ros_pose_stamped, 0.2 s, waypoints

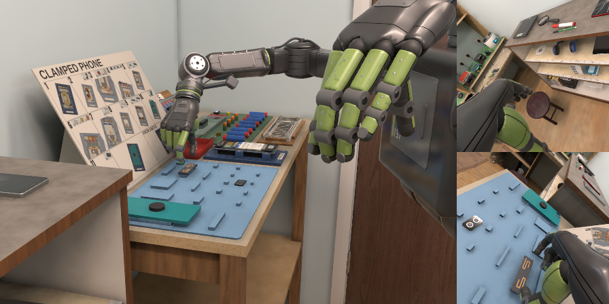R 490 -299 41, -1 1 -100, 29 96 0, 39, tips 15 10 115, 15 84 116, 6 44 74, -10 40 66, -22 39 60. L 296 369 277, 0 1 -100, -83 -55 0, 96, tips 15 12 123, 21 -106 124, 4 -106 125, -13 -107 122, -28 -104 102. Base. Camera 439 792 388, -4 -96 -29, -100 4 1
right_pose: {position: {x: 0.4903, y: -0.2992, z: 0.0413}, orientation: {x: -0.148, y: -0.989, z: -0.002, w: 0.005}}
right_gripper: {position: 0.0390}
right_thumb: {thumb_x: 0.0148, thumb_y: 0.0096, thumb_z: 0.1153}
right_index: {index_x: 0.0152, index_y: 0.0837, index_z: 0.1157}
right_middle: {middle_x: 0.0062, middle_y: 0.0436, middle_z: 0.0738}
right_ring: {ring_x: -0.0098, ring_y: 0.0405, ring_z: 0.0661}
right_little: {little_x: -0.0216, little_y: 0.0391, little_z: 0.0600}
left_pose: {position: {x: 0.2962, y: 0.3691, z: 0.2770}, orientation: {x: -0.882, y: 0.472, z: 0.000, w: 0.003}}
left_gripper: {position: 0.0960}
left_thumb: {thumb_x: 0.0151, thumb_y: 0.0120, thumb_z: 0.1231}
left_index: {index_x: 0.0211, index_y: -0.1057, index_z: 0.1242}
left_middle: {middle_x: 0.0040, middle_y: -0.1062, middle_z: 0.1253}
left_ring: {ring_x: -0.0125, ring_y: -0.1069, ring_z: 0.1215}
left_little: {little_x: -0.0281, little_y: -0.1044, little_z: 0.1022}
base: {forward: 0.0000, left: 0.0000, turn_left: 0.000}

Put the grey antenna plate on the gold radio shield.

right_pose: {position: {x: 0.4863, y: -0.2990, z: 0.0273}, orientation: {x: -0.143, y: -0.990, z: 0.000, w: 0.007}}
right_gripper: {position: 0.0394}
right_thumb: {thumb_x: 0.0147, thumb_y: 0.0090, thumb_z: 0.1155}
right_index: {index_x: 0.0152, index_y: 0.0836, index_z: 0.1158}
right_middle: {middle_x: 0.0062, middle_y: 0.0436, middle_z: 0.0739}
right_ring: {ring_x: -0.0099, ring_y: 0.0405, ring_z: 0.0658}
right_little: {little_x: -0.0211, little_y: 0.0395, little_z: 0.0594}
left_pose: {position: {x: 0.2969, y: 0.3686, z: 0.2775}, orientation: {x: -0.881, y: 0.473, z: 0.003, w: 0.004}}
base: {forward: 0.0001, left: 0.0004, turn_left: 0.000}
